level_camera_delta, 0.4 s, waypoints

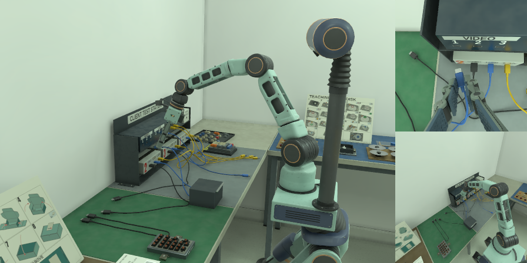R -160 539 1705, -39 92 -1, 2 1 100, 15. Base. Camera 1536, 0 27 96, 100 -2 0

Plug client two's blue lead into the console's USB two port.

R521492617500527500485 B500500500
